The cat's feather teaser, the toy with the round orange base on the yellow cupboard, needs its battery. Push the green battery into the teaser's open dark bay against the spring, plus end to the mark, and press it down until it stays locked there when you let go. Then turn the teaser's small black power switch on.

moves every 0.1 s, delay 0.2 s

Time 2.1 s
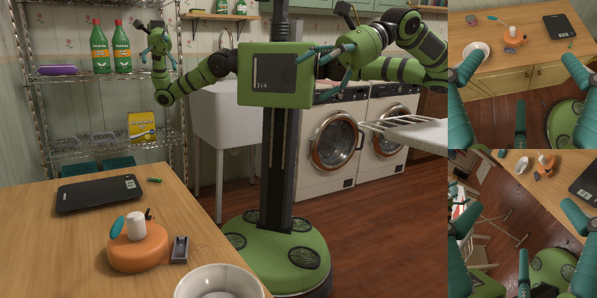C518 R450505498522542412403522487102e437545574 L548512413414545478458458580102e652515457

hold
R499509497501498501500
R496523492502495503495
R493540485504491504500
R490555479505487506488
R489566473506483507500
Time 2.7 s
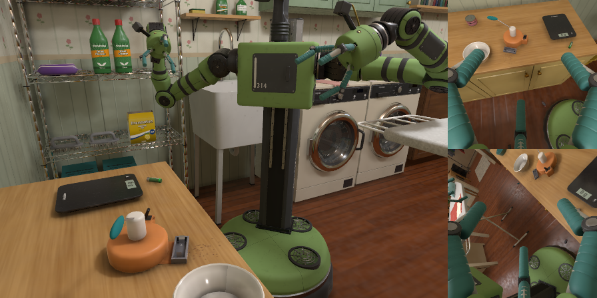C518 R450509496524544413403520484097e438547575 L548512413414545478458458580102e652515457

R489572469508481507485
R489575466509479507500
R488576464511478507485
R487573464511477507500
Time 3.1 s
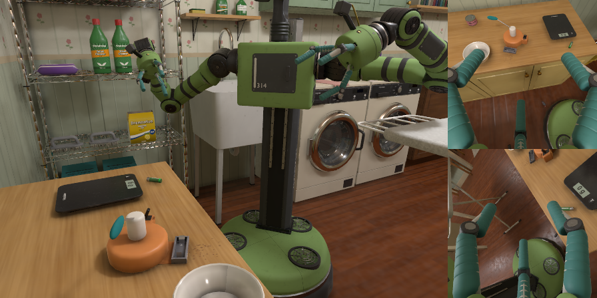C518 R446529488536552422407516467072e442553574 L548512413414545478457458580102e652515457

R486568466512478506500
R486562469512479505488
R485556473512480504500
R484551477512481503500
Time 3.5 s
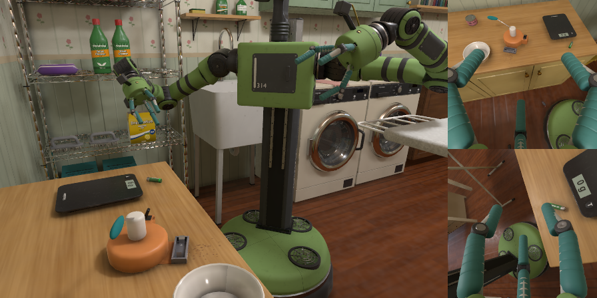C518 R442552476551563441417516446057e437548570 L548512413414545478457458580102e652515457

R482547479513481503495
R480544481514481502500
R481539483514481502500
R485532486513483501500
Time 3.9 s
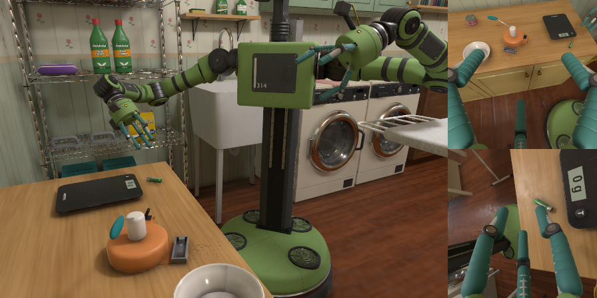C518 R438569468560571463431522431043e430542556 L548512413414546478457458580102e652515457

R489522491510487501500
R493512495506492501500
hold
R499501500501499501500
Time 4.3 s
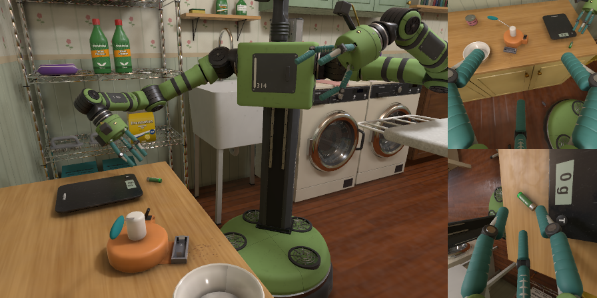C518 R433579464565574484444532424043e431543535 L547512412414546478457458580102e652515457

hold
R500500500
R500500500500501500493
R507504499500502500500
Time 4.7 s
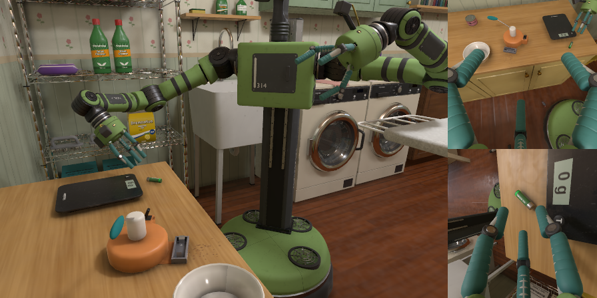C518 R432580464564575486445533423043e431543532 L548512413414545478457458580102e652515457

R516508498500504500486
R523515498500504501500
R525519498500504501497
R522522497
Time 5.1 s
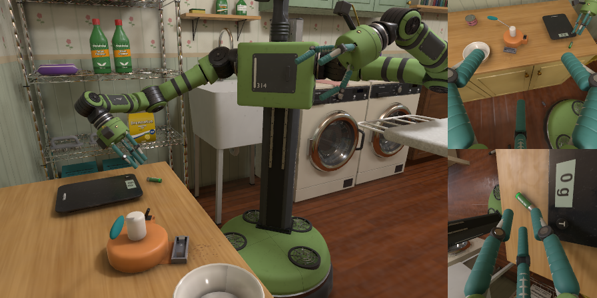C518 R435581464564575485443533424029e431544533 L548512413414545478458458580102e652515457

R519523497
R515521497
R511519498
R508514498
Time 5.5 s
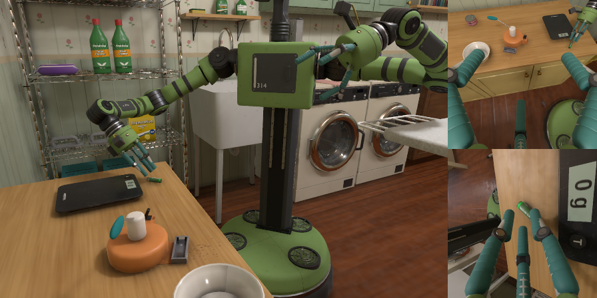C518 R442588463563576483441532426025e433548537 L548512413414545478458458580102e652515457

R506511499
hold
hold
hold
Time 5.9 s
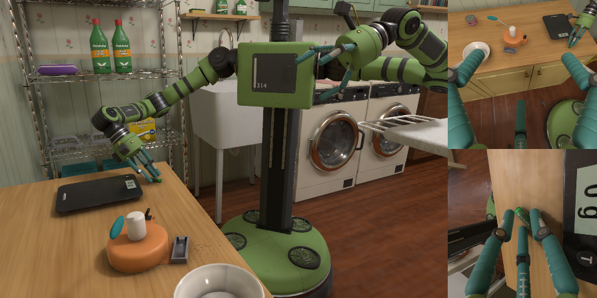C518 R445593462563576483441532426025e434550537 L548512413414545478458458580102e652515457

R500501500500500500475
hold
hold
hold
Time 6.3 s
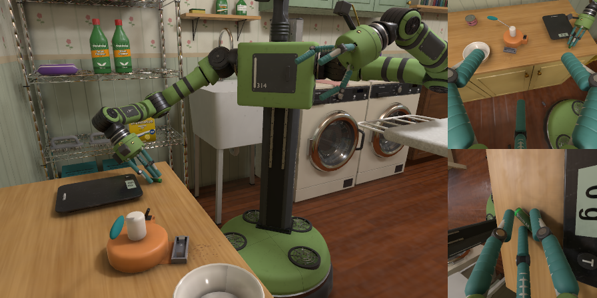C518 R445593462563576483441532426021e434550537 L548512413414545478458458580102e652515457

hold
hold
R501487497501502500500
R503473492502504501500
R508460479503511504500
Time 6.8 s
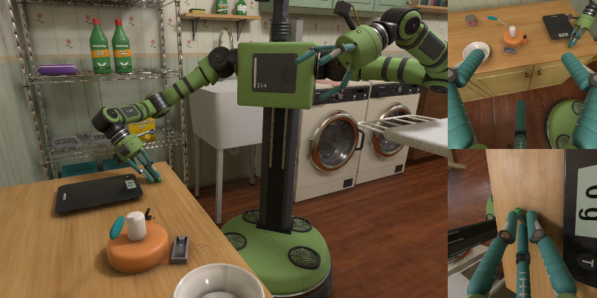C518 R445593462563576483441532426015e434550537 L548512413414545478458458580102e652515457

R514456466505518506500
R521459451506527507500
R526466440506533508500
R529474432505537507500
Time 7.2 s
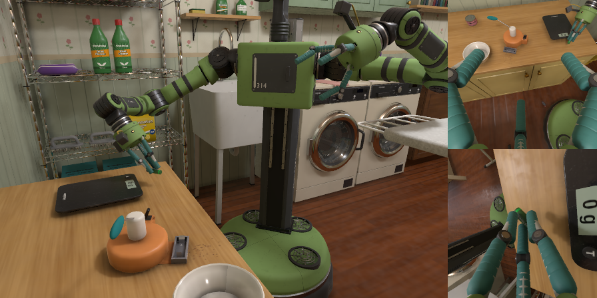C518 R447581455557579478430532436015e433547535 L548512413414545478457458580102e652515457

R530481428503538506500
R530487426501539505500
R531492425499538504500
R531497425497537502500
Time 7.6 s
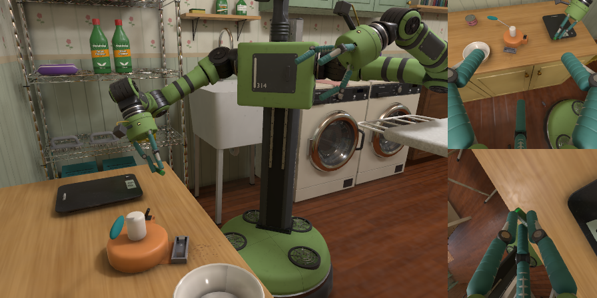C518 R456573433539585465409529470015e436546522 L548512413414545478457458580102e652515457

R532502425495535501500
R531507426494532500500
R531511427494529500500
R530514431494525499500
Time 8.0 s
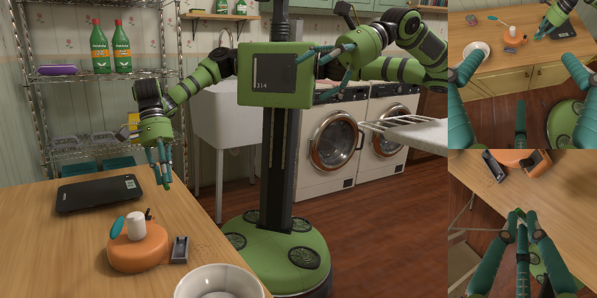C518 R466573409520585451404527508015e446547505 L548512413414546478457458580102e652515457

R529517436494520499500
R524519447495514499500
R519518459497508500500
R511514475
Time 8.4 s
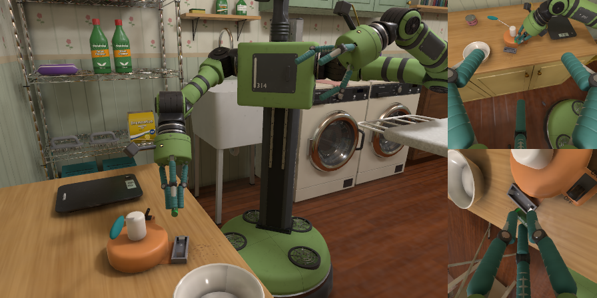C518 R475577387507581442410529531015e461545490 L548512412414546478457458580102e652515457

hold
R501504496500501500500
hold
hold
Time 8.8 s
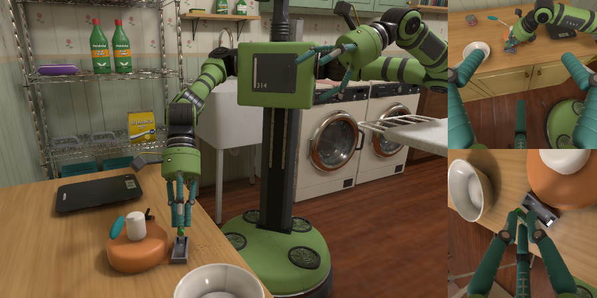C518 R479580378504580441411530535015e471541482 L548512412414545478457458580102e652515457

hold
R499507499500501500500
R498513497
R498519496
R498520496500501501500
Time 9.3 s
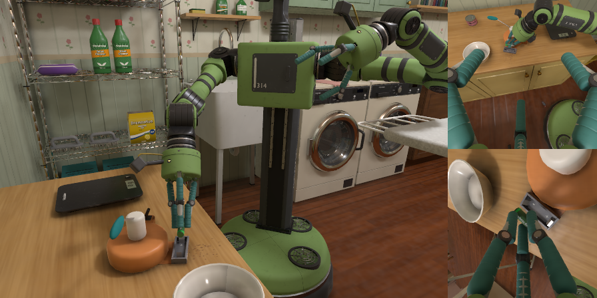C518 R479581378503580441411530535015e472541482 L548512412414545478458458580102e652515457

R499518497
R500514499
R499510500498500500500
R500508500496500500500
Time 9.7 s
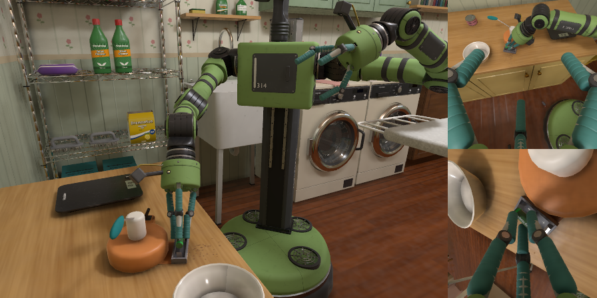C518 R478587377503580441412530536015e475541481 L548512412414545478457458580102e652515457

R499507500495500499500
R500507500
R500507500498500500500
hold
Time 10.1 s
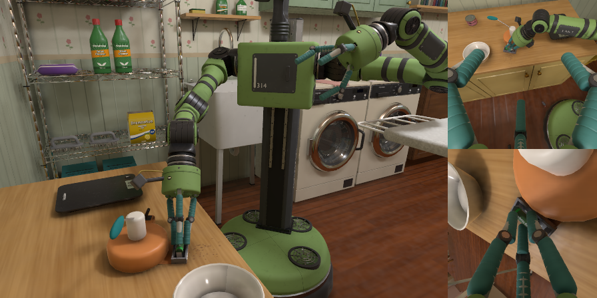C518 R478590377503578437412531535015e474544483 L548512413414545478458458580102e652515457

R500507501500500500500
hold
hold
hold
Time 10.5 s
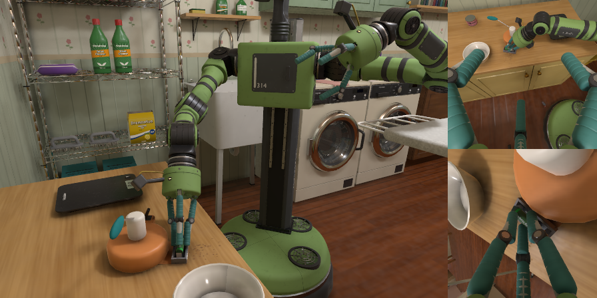C518 R478590377502577436412532535015e474544483 L548512413414545478458458580102e652515457

R499503501
R499502501501500500510
R499501501
hold
hold
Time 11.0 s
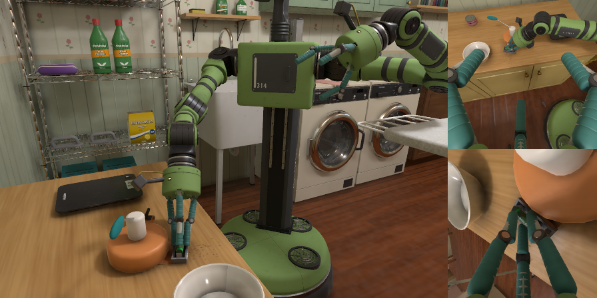C518 R478590377503576436412532534016e473545483 L548512413414545478458458580102e652515457

R500502501
R500497501
R502492501
R506487501
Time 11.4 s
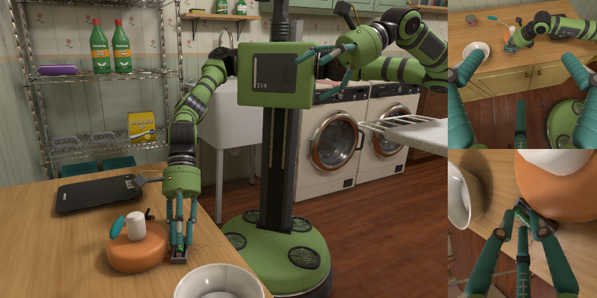C518 R478590377503576436412532534025e473545483 L548512413414545478458458580102e652515457

R510484501
R511489501e504502499
R510496501
hold
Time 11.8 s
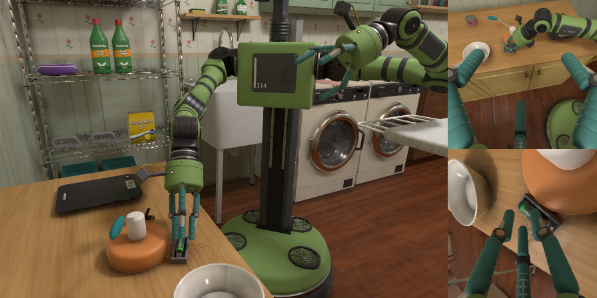C518 R480586377503577436412532535025e473544483 L548512413414545478458458580102e652515457

hold
R502500500
hold
hold
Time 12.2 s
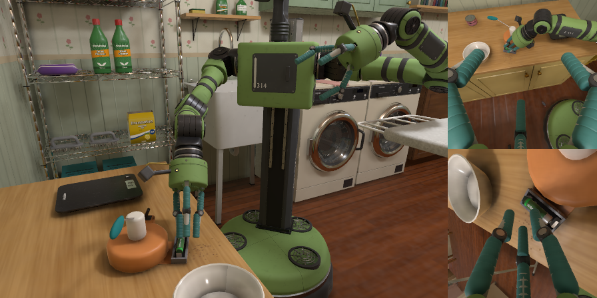C518 R482586377503577436412532535025e474545483 L548512412414545478458458580102e652515457

hold
R501502498
R501505497
R501507497
R501509498
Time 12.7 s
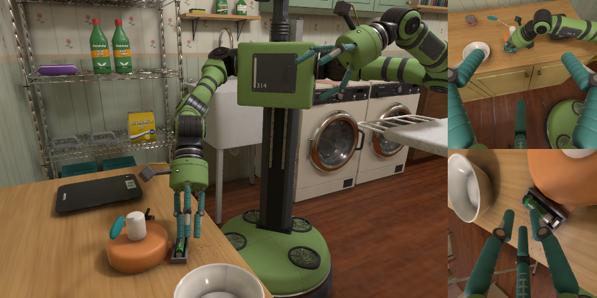C518 R482586377503577436412532535025e474545483 L548512413414545478458458580102e652515457

R500511499
R500512500
hold
R500506500
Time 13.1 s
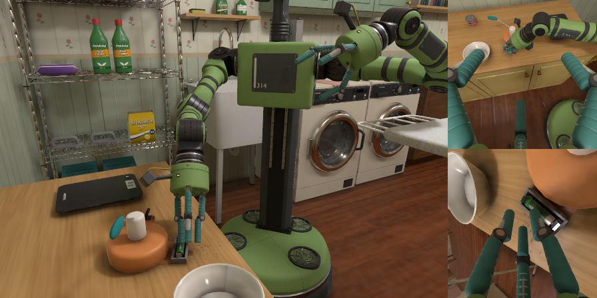C518 R483588376503577436412532535025e476545483 L548512413414545478458458580102e652515457

hold
hold
hold
R498494503501500501500
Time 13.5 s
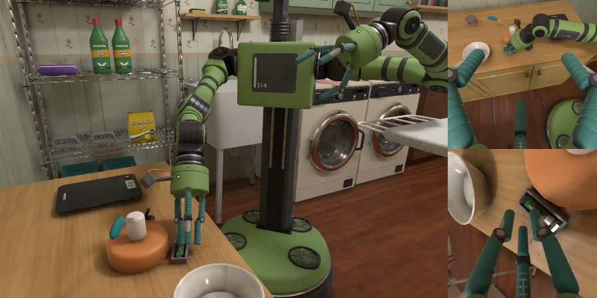C518 R482589376502576436412532534025e476545483 L548512413414545478458458580102e652515457

R495482507501500503497
R486471517501500508500
R478464526500500512494
R471468535500500517500e461504522
R467474538500500519500e460503524
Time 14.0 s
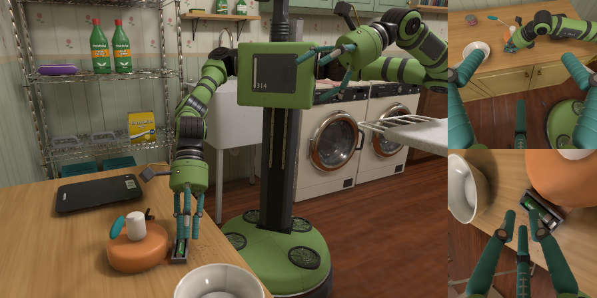C518 R481585378500577436411528535022e473546484 L548512412414545478458458580102e652515457

R465482539501500520500e458497525
R466489537501500520500e462495524
R468496530501500518500e469495521
R473501522501500515500
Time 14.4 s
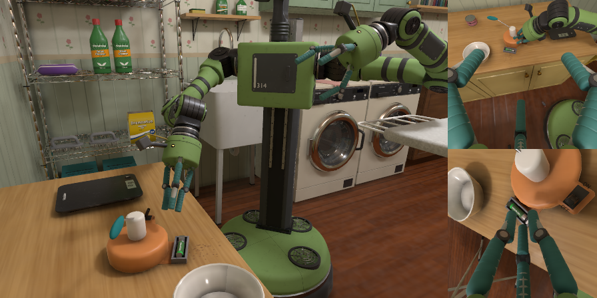C518 R470575391483575436407508535019e457546494 L548512412414545478458458580102e652515457

R481503513501500510500
hold
hold
hold
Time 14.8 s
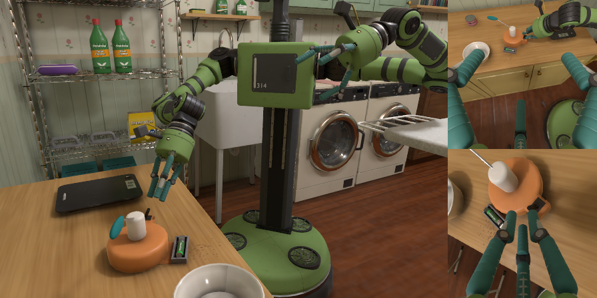C518 R463575398472572437406494535019e452546497 L548512413414545478458458580102e652515457

hold
hold
R496506495
R494512490
R493516487
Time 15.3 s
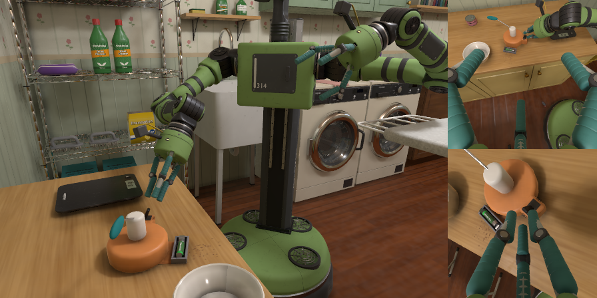C518 R462575398470572437407492535019e452546498 L548512413414545478458458580102e652515457

R494515488499500500500
R495511490
R497508493500500500489
R498505496500500500500
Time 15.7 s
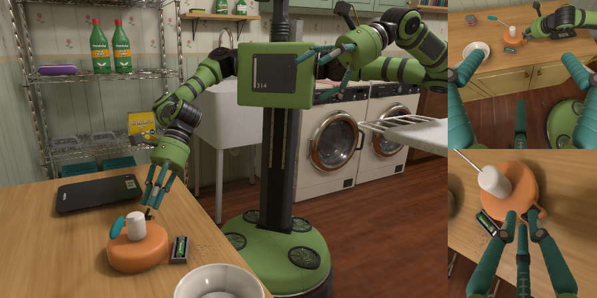C518 R459579395470572437407492535019e453546497 L548512412414545478457458580102e652515457

hold
hold
R500501499500500499500
R498500499500500492497
